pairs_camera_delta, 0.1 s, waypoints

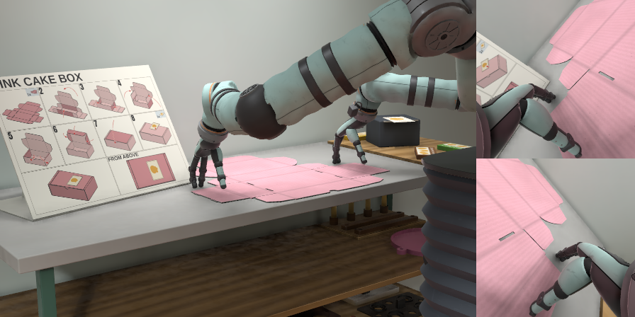R 277 4 1827, 11 99 7, -56 0 83, 81, tips 13 -10 103, 18 89 104, 3 91 104. L -60 55 1597, 11 99 7, 56 0 -83, 81, tips 13 10 103, 18 -89 104, 3 -91 104. Base. Camera 385, -2 -98 -20

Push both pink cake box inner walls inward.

R: position x=+0 y=+6 z=+2 rotation rx=-0.9 ry=+0.2 rz=-0.6 thumb thumb_x=+0 thumb_y=+0 thumb_z=+0 index index_x=+0 index_y=+0 index_z=+0 middle middle_x=+0 middle_y=-1 middle_z=+1 | L: position x=+0 y=+6 z=+1 rotation rx=-0.9 ry=+0.2 rz=-0.7 middle middle_x=+0 middle_y=+2 middle_z=+1 | base forward=+0 left=+0 turn_left=+0.0
